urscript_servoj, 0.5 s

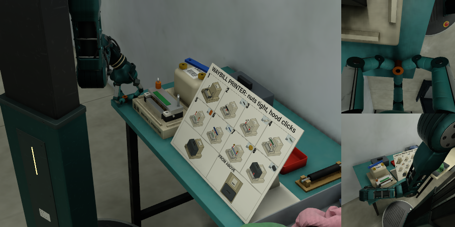R joints -37 -5 95 -40 -88 -93, 339 107 4, 0 -1 -100, -66 75 0, 16, tips 0 -17 135, 14 8 135, -14 8 135. Torso joints 758. Base. Camera -843 -955 994, 68 49 -55, 59 -81 0
servoj([-0.6495, -0.0841, 1.6567, -0.7014, -1.5337, -1.6254])
rq_move(227)
set_thumb([0.000, -0.017, 0.135])
set_index([0.014, 0.008, 0.135])
set_middle([-0.014, 0.008, 0.135])
set_torso([0.758])
set_base([0.000, 0.000, 0.0000])

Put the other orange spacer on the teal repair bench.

servoj([-0.6485, -0.0844, 1.6530, -0.7006, -1.5311, -1.6240])
rq_move(210)
set_thumb([0.000, -0.022, 0.136])
set_index([0.018, 0.010, 0.136])
set_middle([-0.018, 0.011, 0.136])
